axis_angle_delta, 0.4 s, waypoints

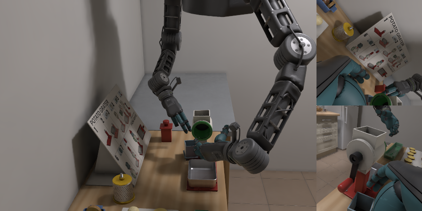R 185 71 131, -36 21 -91, 35 93 7, 75, tips 15 2 125, 24 92 126, 6 92 125, -10 40 66. L 272 380 241, -56 -83 0, -72 49 50, 94, tips 15 8 124, 21 -101 126, 4 -101 126, -13 -102 122. Base. Camera 856 1195 749, -41 -83 -37, -89 45 -5

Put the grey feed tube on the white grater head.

right position: -0.7 4.2 -3.0; rotation: -0.65 0.43 -0.63 5.8; gripper: 7.6; thumb: 0.0 0.0 0.0; index: 0.0 0.0 0.0; middle: 0.0 0.0 0.0; ring: 0.0 0.0 0.0
left gripper: 9.5; thumb: 0.0 0.1 0.0; index: 0.0 0.0 0.0; middle: 0.0 0.0 0.0; ring: 0.0 0.0 0.0
base: 0.0 0.0 0.0
